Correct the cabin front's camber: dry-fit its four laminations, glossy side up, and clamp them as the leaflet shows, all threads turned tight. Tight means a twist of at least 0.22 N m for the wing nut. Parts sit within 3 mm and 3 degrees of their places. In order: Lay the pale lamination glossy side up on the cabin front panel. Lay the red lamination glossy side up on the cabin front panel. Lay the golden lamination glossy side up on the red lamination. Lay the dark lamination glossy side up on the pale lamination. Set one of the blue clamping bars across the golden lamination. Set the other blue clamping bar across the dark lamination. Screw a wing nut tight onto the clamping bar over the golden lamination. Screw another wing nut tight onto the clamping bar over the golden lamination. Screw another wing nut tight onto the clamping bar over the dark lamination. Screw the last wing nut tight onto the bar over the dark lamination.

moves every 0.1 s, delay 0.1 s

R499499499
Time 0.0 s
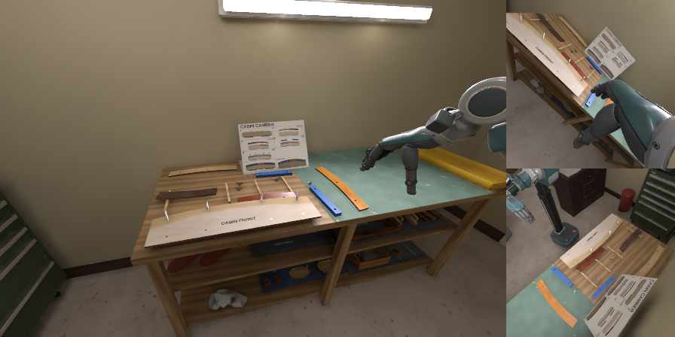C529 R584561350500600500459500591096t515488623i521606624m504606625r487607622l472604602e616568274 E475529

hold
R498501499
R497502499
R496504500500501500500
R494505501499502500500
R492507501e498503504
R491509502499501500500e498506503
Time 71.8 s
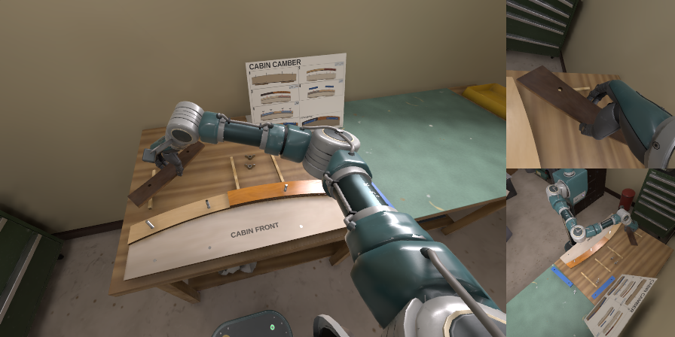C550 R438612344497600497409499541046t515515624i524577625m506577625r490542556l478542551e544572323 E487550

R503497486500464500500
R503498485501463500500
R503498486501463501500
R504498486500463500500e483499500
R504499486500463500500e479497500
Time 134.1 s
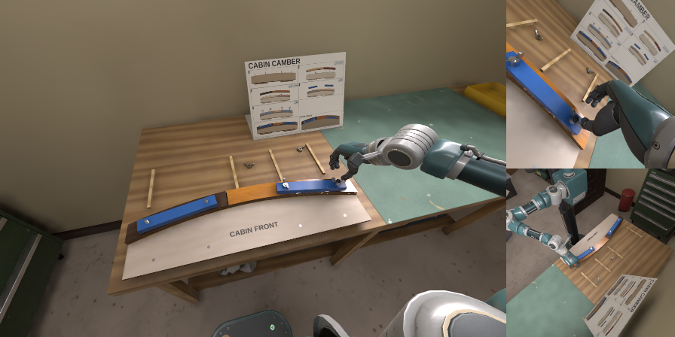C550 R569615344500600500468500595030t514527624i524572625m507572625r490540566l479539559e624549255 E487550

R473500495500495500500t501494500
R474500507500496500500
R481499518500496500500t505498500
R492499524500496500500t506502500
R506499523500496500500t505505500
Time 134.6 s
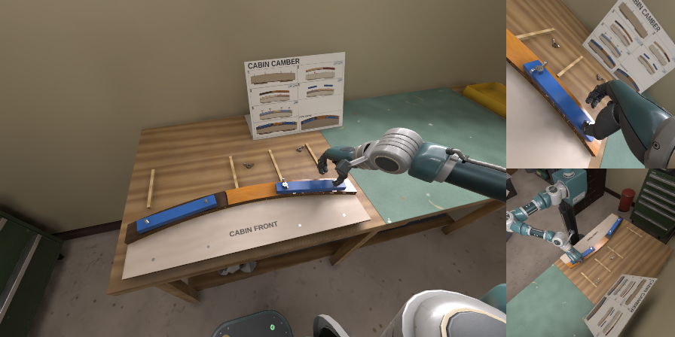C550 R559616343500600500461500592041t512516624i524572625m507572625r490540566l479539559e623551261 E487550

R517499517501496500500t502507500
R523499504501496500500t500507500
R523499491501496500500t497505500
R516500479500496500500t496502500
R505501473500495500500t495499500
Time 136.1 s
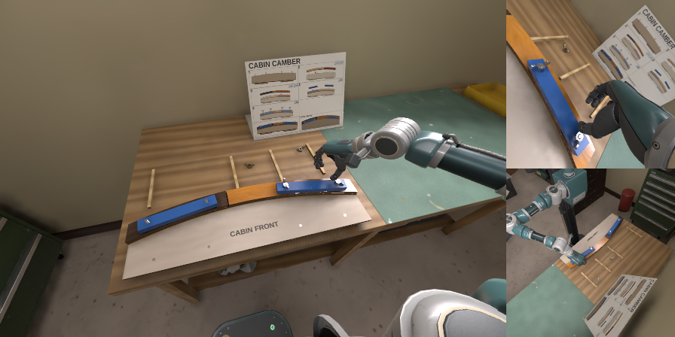C550 R560616349500600499442500581039t520518625i524572625m507572625r490540566l479539559e623552264 E487550

R517500480500496499500
R507501473500496499500t495499500e505496477
R492501474500496500500t496495501
R481500479500496500500t498493501
R474500491500495500500t501493501
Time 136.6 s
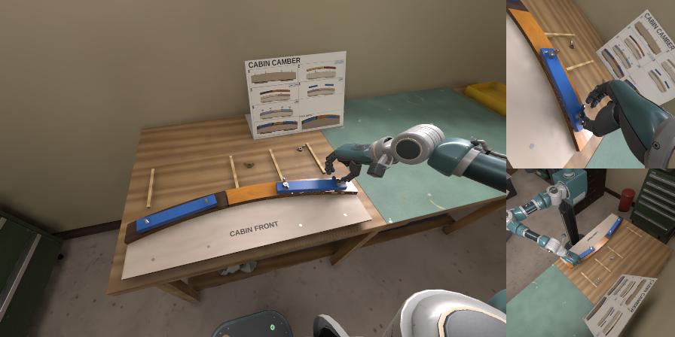C550 R566615341500600500436500577030t513527623i524572625m507572625r490540566l479539559e624549255 E487550

R472500503500495500500t504496501
R479500515500496500500t506499501
R489499522500496501500
R504499521500496501500t504506500
R513499515500496500500t501508499
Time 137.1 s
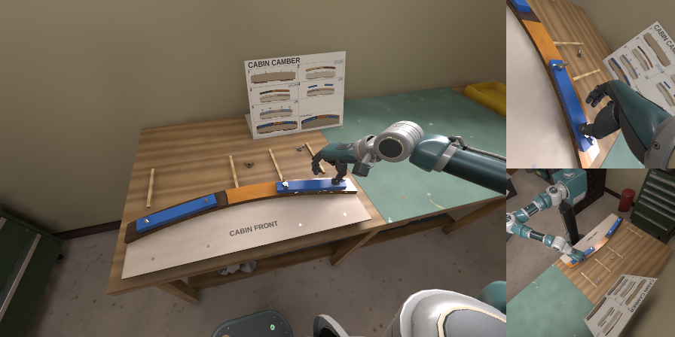C550 R556616344500600500430500572043t516514625i524572625m507572625r490540566l479539559e623551263 E487550

R513499507t498508499
hold
Rt494502499
Rt494500500
R500500499501499500500t494498500
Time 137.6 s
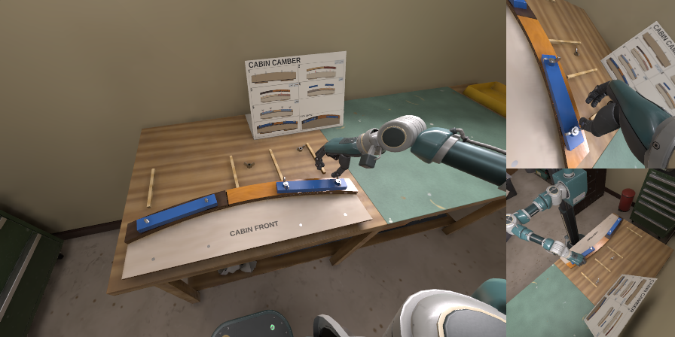C550 R560615348500600500428500569032t518525624i524572625m507572625r490540566l479539559e622552264 E487550

R503500498500495500500
R507500497500491500500t496496500
R510500494500489500500
R511500489501488500500t497495500
R508499484500488500500t499494501
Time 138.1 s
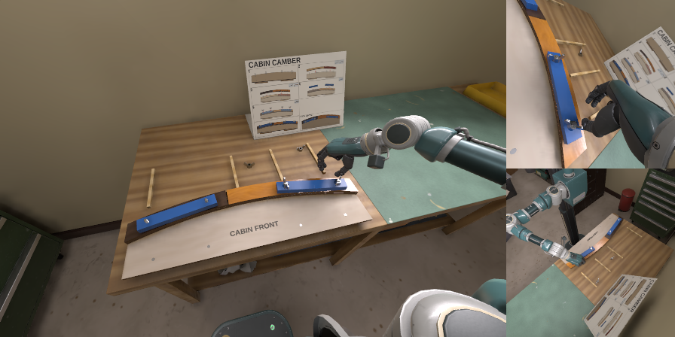C550 R563616347500600500421500562032t513525624i524572625m507572625r490540566l479539559e623552263 E487550

R503499481500488500500t500494501
R497499481500488501500t502494501
R493500482500488500500
R491500486500488500500t504496500
R490500488499489500500t506497501
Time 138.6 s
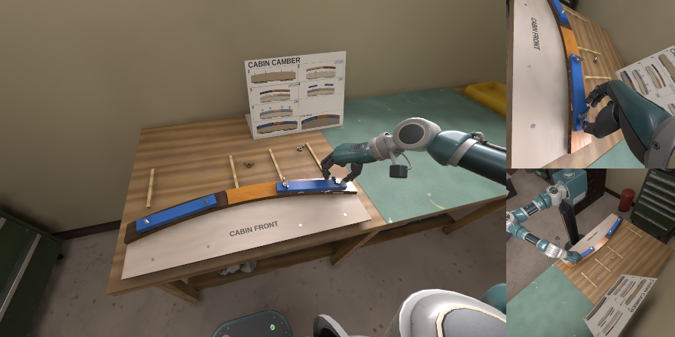C550 R564616339500600501410500544036t510521624i524572625m507572625r490540566l479539559e623550259 E487550

R493499492499493500500t509498501
R495499494t511500501
Rt513502501
Rt515503501
Rt516504500
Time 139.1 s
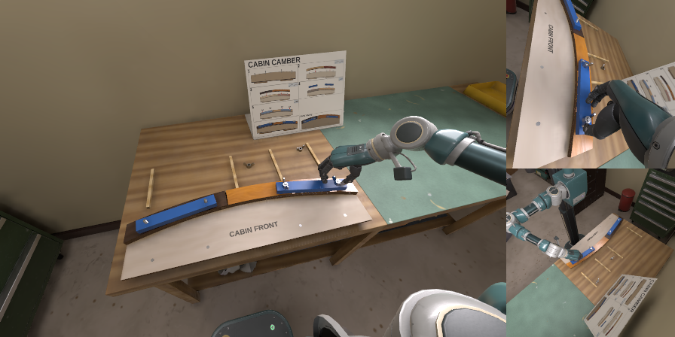C550 R562616337500600500406500534040t507517624i524572625m507572625r490540566l479539559e623550260 E487550

R501499500t517504500
R505497505t518505500
R507493507t517505500
R506488507
R502480506t507504499
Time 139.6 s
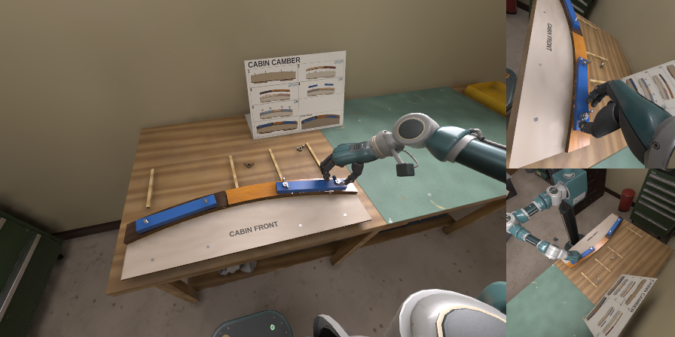C550 R565615339500600500406500534037t520520625i524572625m507572625r490540566l479539559e623551261 E487550

R499475507500502500500
R493480519500506500500t493500500
R488490534500510500500t490498500
R482498548500515500500t490498500
R480499555500520500500
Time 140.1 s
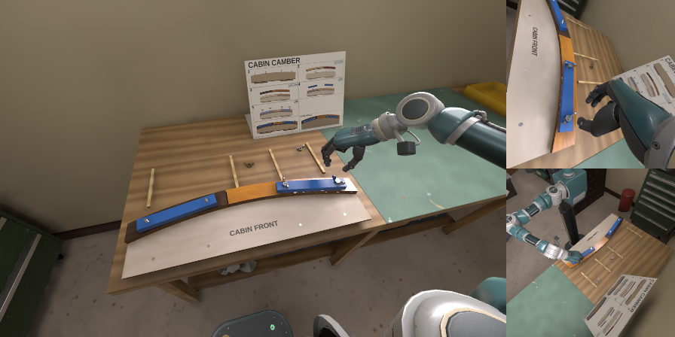C550 R563606348500600500409500541034t521523624i524572625m507572625r490540566l479539559e621552268 E487550

R479499557501523500500
R479499558501524500500e477506543
R480500558501524500500e473504544
R480502557501523499500
R483517546501520499500
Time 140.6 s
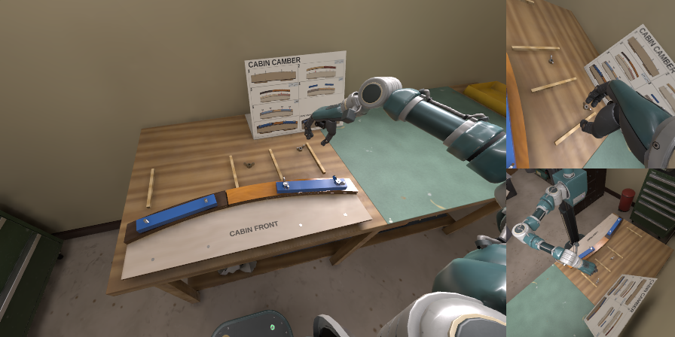C550 R554606377499600499430500571035t516522624i524572625m507572625r490540566l479539559e611557288 E487550

R487531533501515500500
R494540517501509500500
R499539505
R501533499
R500525498
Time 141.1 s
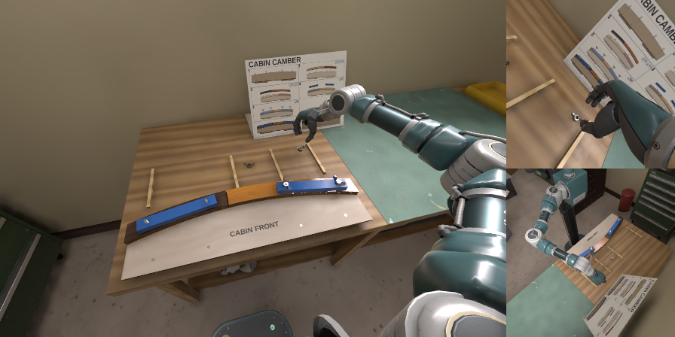C550 R548621391499600500447500585035t515522624i524572625m507572625r490540566l479539559e601562299 E487550

R499514499
hold
R499500499
hold
hold
R499505498500502500500t500503500i500497500m500497500
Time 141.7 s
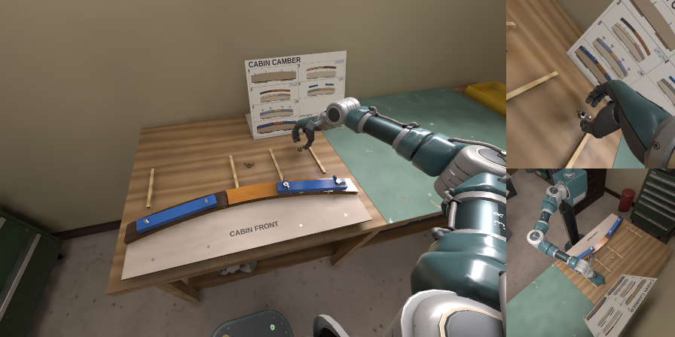C550 R549628392500600500447500585035t515522624i524572625m507572625r490540566l479539559e600565299 E487550

R499511498500504500500t500509498i500496499m500496499r500500499l500500499
R499514498t500501500i500499500m500499500r499500500l500499500
R499513499t500507499i500497499m500497499
R500512499t501518495i499491498m499491497r500500498l500500498
R500508499t500500501i500500501m500499500r500500501l501500500
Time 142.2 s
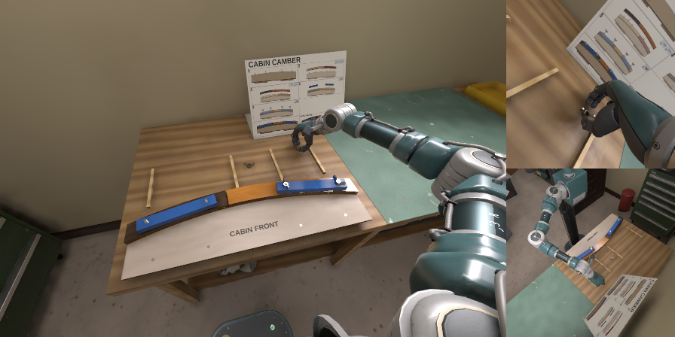C550 R548633392499600500450500587028t515526623i524569625m507569624r490540566l478539559e600567299 E487550

R499504498t501508498i499496499m500495499r500500499l501501499
Rt499487503i501506502m500506503r500500502l500500502
R499502498t499488503i501506502m500504502r500500501l500500501
Rt499486503i501507502
R500503498499500499500t499496502i501501501m500499501
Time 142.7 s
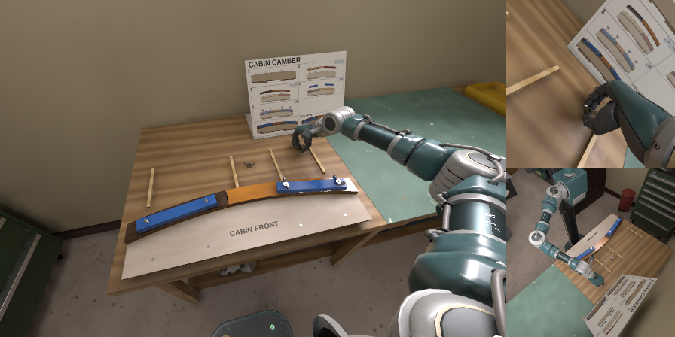C550 R548634392499600501450499587021t516531623i523567625m506566625r490540566l479539560e600568300 E487550

R499503499t500503501i500495500m500495500
R499503500t500504500i500494500
Rt500506500i500493500m500495500
Rt499507500i500494500m500495500
Rt499507499i500493499m500495500
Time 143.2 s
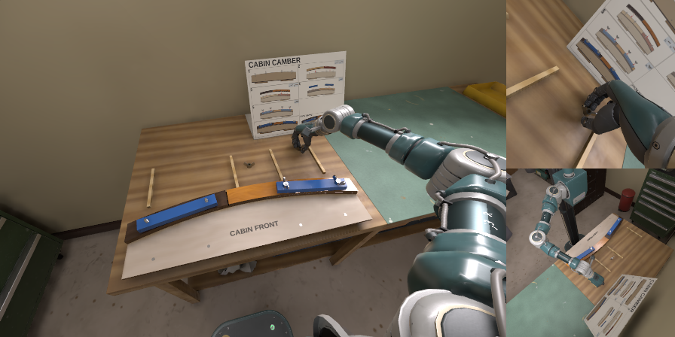C550 R548634393500600500450500587020t516528625i524563626m506563625r490540566l479539560e599568301 E487550

Rt499509499i500493500m500495500
Rt499510499i500494500m500495500
R499504499i500495500m500495500
Rt500506498m500499499
Rt500511496i499496498m500497498r500500499l500500499
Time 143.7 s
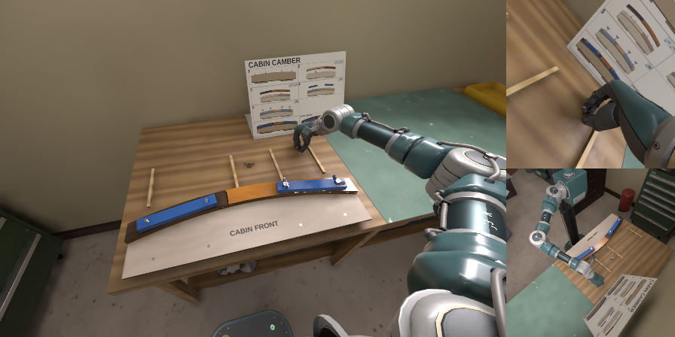C550 R548634393500600499450500587010t515531626i524555626m506556626r490540566l479539560e599568301 E487550

Rt501517494i498495497m500495497r500500497l501500497
Rt501520494i498494497m500494497
R499502498m499493497r500500497
R499493498r500500497l501500497
R498481499500500500500
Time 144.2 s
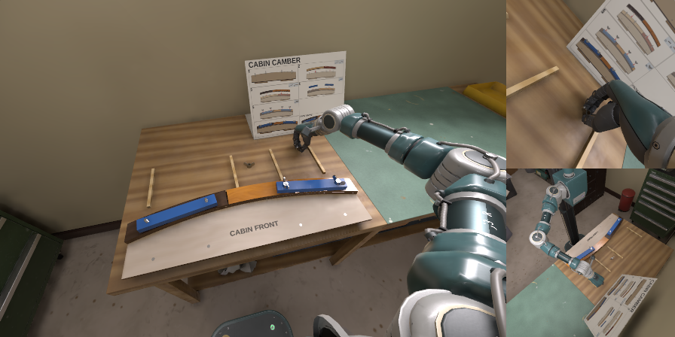C550 R548634393500600500450500587007t515533625i524554625m506556625r490540563l479539557e599568301 E487550

R497467497t501514495r500500497e504486500
R493460493t501512497i499495499m500493497r500500497l500500498
R486456485500501500500l500500498
R477457478500502500500r500501497l500501498
R466464469500504500500t501513496
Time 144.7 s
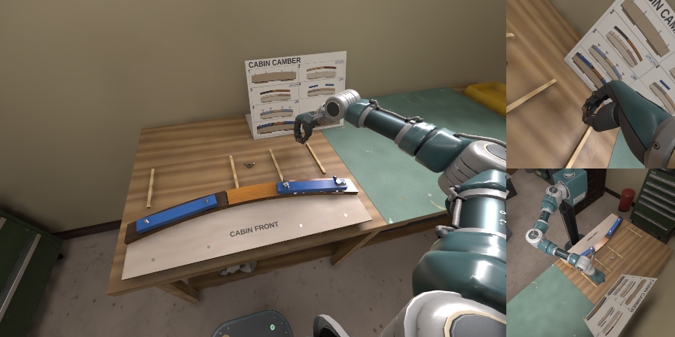C550 R546620390500600500451500587007t515534625i524554626m506557626r490540559l479539553e601562299 E487550

R457475463500505500500t501515495i498494497m500492496l500501499
R452487458500506500500t501516494r500501499l500501499
R451495457500507500500t502517494m499491495e493499507
R450500456499507500500r499501499l500501499e488500512
R450500456500508500500r499501499e483503516
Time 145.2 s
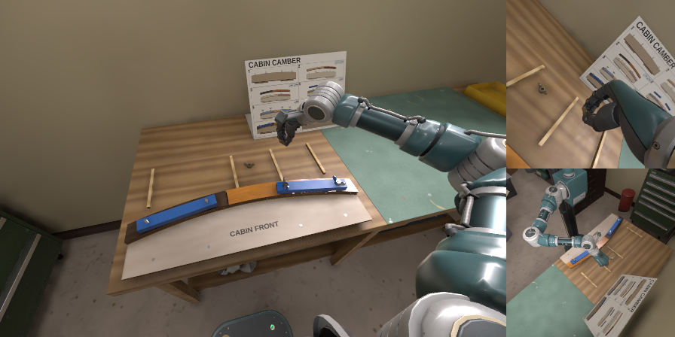C550 R525609372500600500459500591006t515534625i524554625m506557626r490541557l479541551e602559299 E487550

R450501455500508500500i499493498e479505519
R450500456500508500500
R450500456499508500500
R451500456500508500500
R451500456500507500500
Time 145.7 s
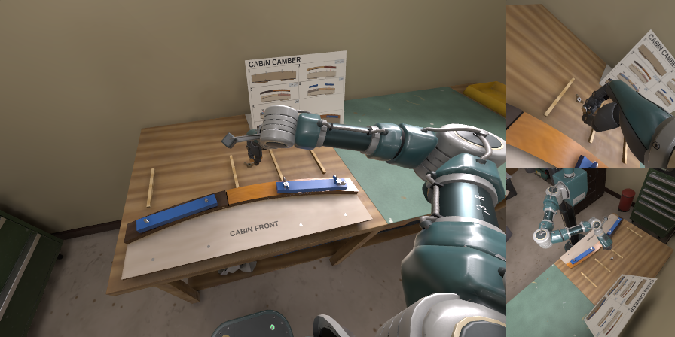C550 R500608350499600501472499596006t516534625i524554626m505557625r490542556l478541551e590561309 E487550

R451500457500506499500e447507526
R455500460500505499500e445505522
R459499464500505500500e448504517
R466500469500504500500
R472500475t501514495i498494497m500492496r500501500
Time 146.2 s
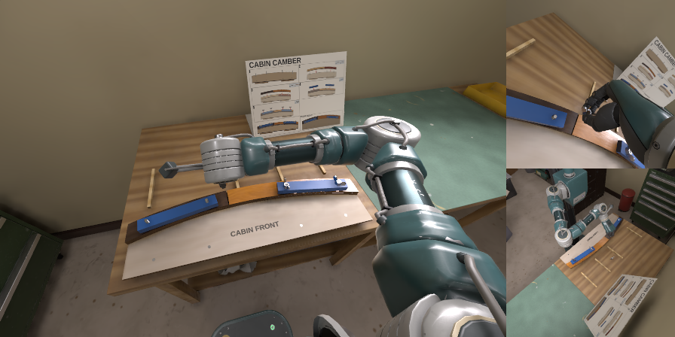C550 R478608329499600501482499598006t516534625i524554626m505557625r490542556l478541551e564565321 E487550

R480500481t500511497i498496498m500493497
R486500487499501500500
R492500493
Rt501512497
hold
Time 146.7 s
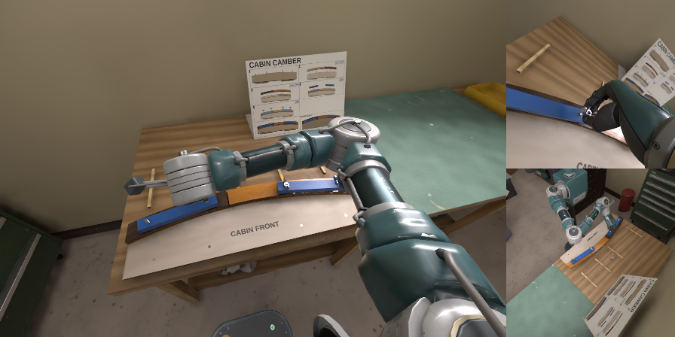C550 R468609321499600500485499599007t515533625i523554625m506557625r490543556l478541551e551567324 E487550

hold
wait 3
R497504498
R495508498
R496510498
R498508499
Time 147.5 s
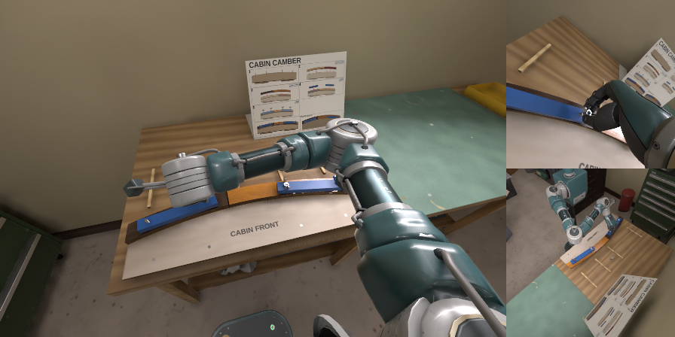C550 R467610321499600500485500599007t515533625i523554625m506557625r490543556l478541551e550568324 E487550

R500506499
R500504500
R500503500
R500503500
R500503500
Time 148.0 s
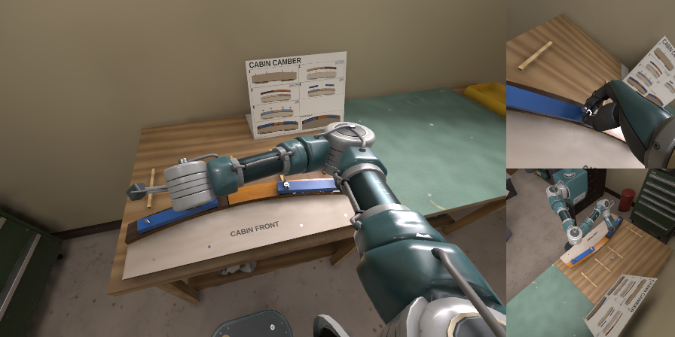C550 R467613321499600500485500599007t515533625i523554625m506557625r490543556l478541551e550570323 E487550

R499504499
R499503499
hold
hold
R500502499
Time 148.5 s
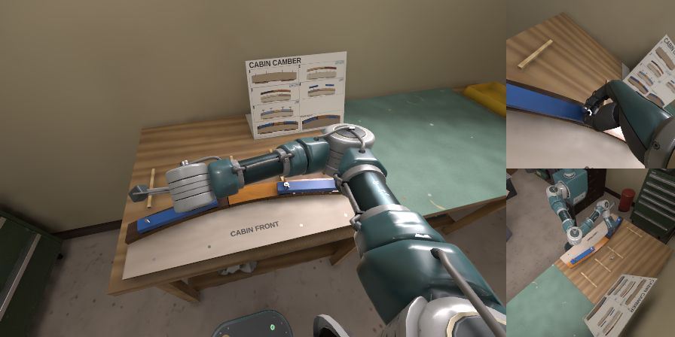C550 R467615321499600500485500599007t515533625i523554625m506557625r490543556l478541551e550571323 E487550

R499504499
R499504499
R499504499t500514496e500500500
R499505499t500516495m500493497e500500500
Rt501517494m500492496e500499500
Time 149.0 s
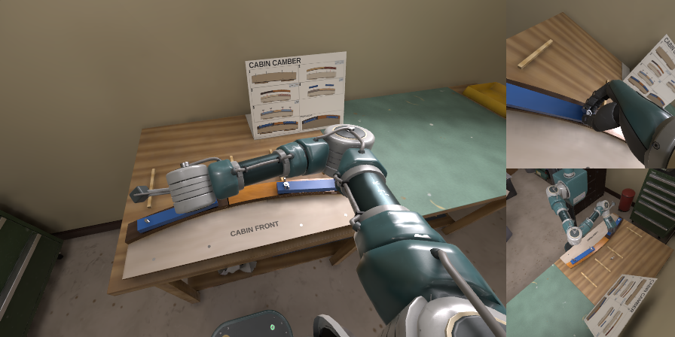C550 R467615322499600501485499599007t515533625i523553625m506556625r490543556l478541551e550571323 E487550

Rt501518494i499496498
hold
Rt500514496i500497499m500494497
R499502499t500505499i500499500m500498499
R499500499500500500500t500499500i500501500m500501500
R499499500t500499500i499501500m500501500
R499498499t500499499i500502500m500502500
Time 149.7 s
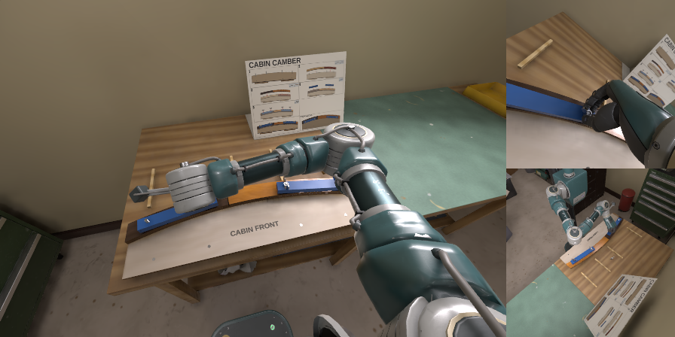C550 R467615322499600500485499599008t515531625i523553625m506556624r490543556l478541551e550570323 E487550

R497498498500498500500t500498499i500503500m500503500
R494498497500497499500t500496499i500508500m500506500r500499501l500499501
R488498502500496499500t500491500i500514501m500511501r500498504l501497503
R483498510500496500500i500515501m500512501l501498505
R487498519500496500500r500499507
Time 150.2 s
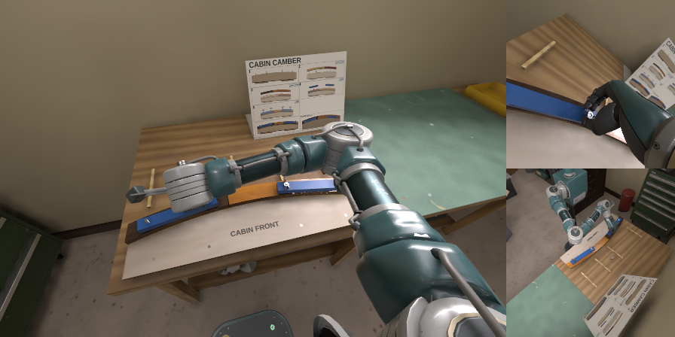C550 R465615322500600500482500598021t515526625i523562625m506563625r490542557l478540552e548570323 E487550

R496499525500496500500
R509499524500496500500r500500504l500501503
R518500518500496501500t500504499r500500502l500500503
R523500505501496501500t499506499r500500502e530495496
R522501492501495500500t496505499
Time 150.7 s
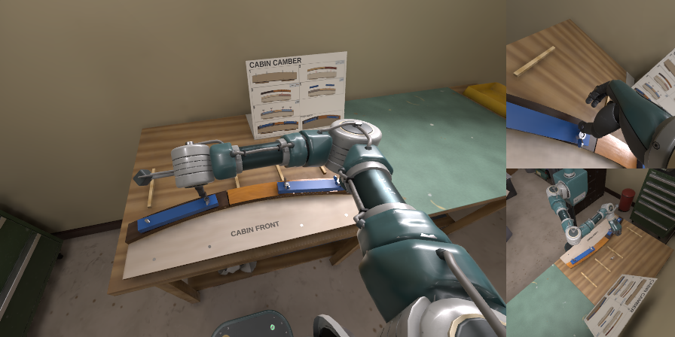C550 R465614332500600500475500597039t518518625i523572626m506572625r490541565l478539558e554568323 E487550

R514501480500495499500l500500501
R503501473500495499500t495499500
R489501475500496500500t497497500
R478501481500496500500t499495501
R473500494500496500500t501494501
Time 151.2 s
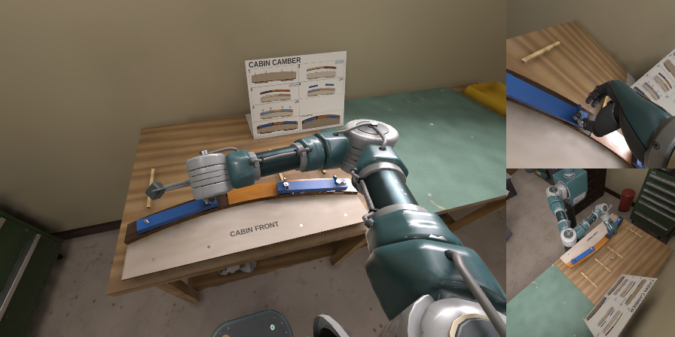C550 R469614324500600500467500594031t512526623i523572626m506572625r490541566l478539559e558568322 E487550

R474500506500496500500t503495501
R483499518500496500500t505498500e495495502
R493499524500496501500t506502500e505494500
R507499523500496501500t505505500e518495498
R518500516500496501500t503507500e527496496
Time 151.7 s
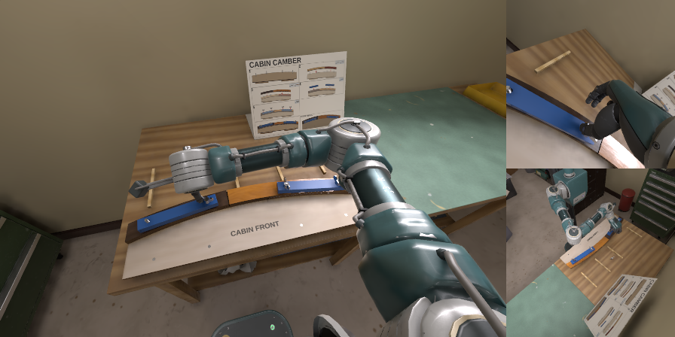C550 R460615329500600500460500592042t515515625i523572626m506572625r490541566l478539559e552567324 E487550

R524500504501496500500t500508499
R524500492501496500500t497506499
R515500480500495500500t495503499
R505501474500495499500t495499500
R491501475500496499500t496496501
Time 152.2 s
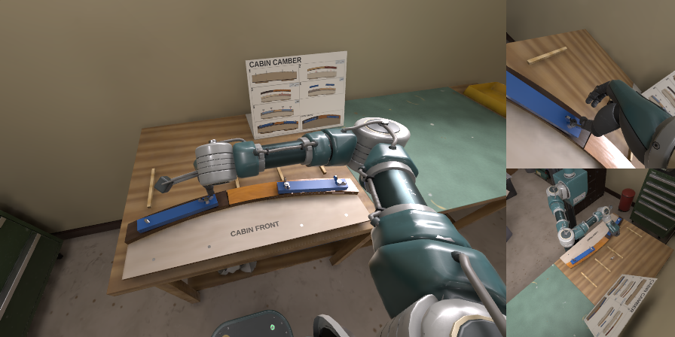C550 R469614329499600500454499589030t518527623i523572626m506572625r490541566l478539559e564566321 E487550

R480501480500496500500t498493501
R473500492500496500500t500493501
R473500504500496500500t504495501
R481500517500496500500t506499501e491497502
R492499524500496501500t506503500e504494500
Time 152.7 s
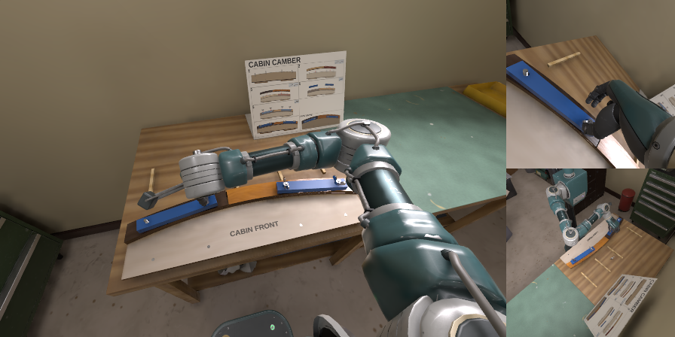C550 R461615323500600500447500585040t510517624i523572626m506572625r490541566l478539559e555568323 E487550

R506499523500496501500t504505500
R517499517501496500500t501507499
R524500505501496500500t499506499
R524500492500496500500t497505499
R516501480500495500500t495501500
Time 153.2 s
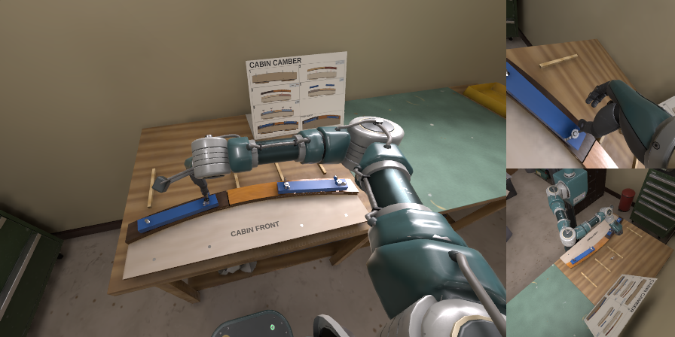C550 R464615332500600500441500581035t520522624i523572626m506572625r490541566l478539559e563566322 E487550

R506501474500495500500
R492501474500496500500t496496501
R481501479500496500500t498494501e482499506
R474500491500495499500t501494501e476498507
R473499504500495500500t504496501e478499505
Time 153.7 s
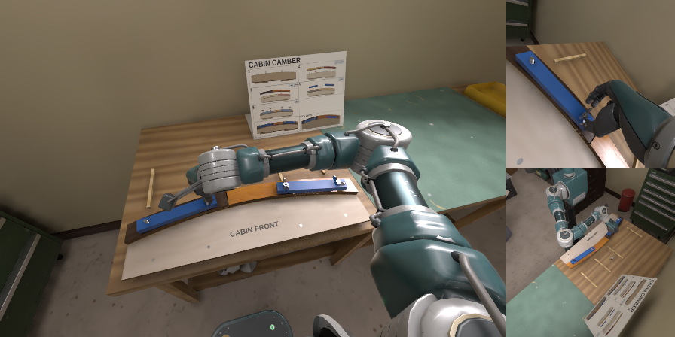C550 R465615322500600500435500576033t510524624i523572626m506572625r490541566l478539559e563566321 E487550

R480499516500496500500t506500501e490498503
R490499522500496501500t506504500
R505499520500496501500t504507499
R515499514501497501500t501508499
R513499507501498500500
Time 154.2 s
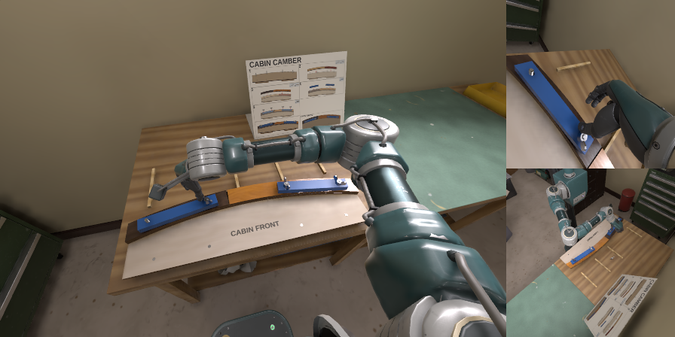C550 R459615328500600499429500571040t518517625i523572626m506572625r490541566l478539559e560565323 E487550

R506500503t496504499
Rt494502500
Rt493500500
R501500499t494498500
R504500499500496500500t495497500
